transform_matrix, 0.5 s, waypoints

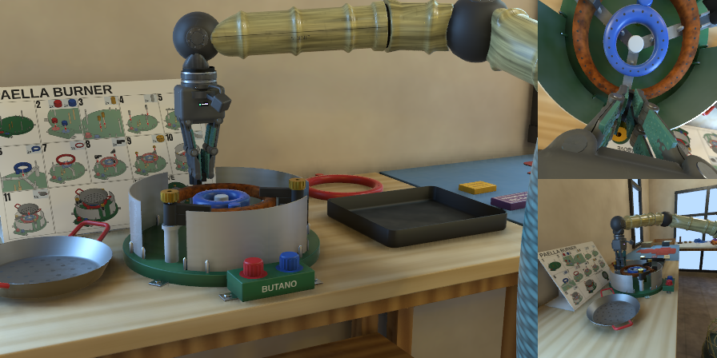R 849 105 112, 0 0 -100, 25 97 0, 9. Base. Camera -290 748 406, 80 -55 -24, -57 -82 0
matrix: -0.967 0.254 0.000 0.849 0.254 0.967 -0.001 0.105 0.000 -0.001 -1.000 0.112; gripper: 0.009
base: 0.000 0.000 0.000

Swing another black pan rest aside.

matrix: -0.797 0.604 0.002 0.857 0.604 0.797 -0.002 0.122 -0.003 -0.001 -1.000 0.113; gripper: 0.000
